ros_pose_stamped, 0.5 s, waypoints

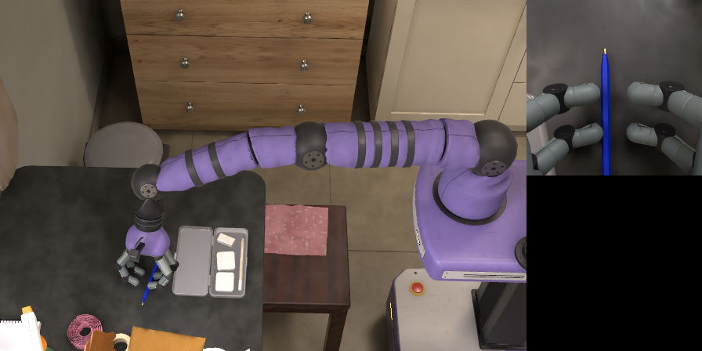R 774 197 8, 9 44 -89, 98 -20 0, 19, tips 18 -18 131, 18 18 131, -18 17 131, -18 -18 131. Camera 512 982 1521, 1 -58 -81, -100 -2 1
pose: {position: {x: 0.7740, y: 0.1974, z: 0.0081}, orientation: {x: -0.754, y: -0.615, z: -0.180, w: 0.148}}
gripper: {position: 0.0193}
thumb: {thumb_x: 0.0185, thumb_y: -0.0177, thumb_z: 0.1308}
index: {index_x: 0.0184, index_y: 0.0176, index_z: 0.1305}
middle: {middle_x: -0.0184, middle_y: 0.0175, middle_z: 0.1305}
ring: {ring_x: -0.0184, ring_y: -0.0176, ring_z: 0.1306}

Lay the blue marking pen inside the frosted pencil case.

pose: {position: {x: 0.7729, y: 0.1989, z: 0.0076}, orientation: {x: -0.753, y: -0.615, z: -0.180, w: 0.148}}
gripper: {position: 0.0022}
thumb: {thumb_x: 0.0185, thumb_y: -0.0096, thumb_z: 0.1307}
index: {index_x: 0.0184, index_y: 0.0081, index_z: 0.1305}
middle: {middle_x: -0.0184, middle_y: 0.0079, middle_z: 0.1305}
ring: {ring_x: -0.0184, ring_y: -0.0080, ring_z: 0.1305}
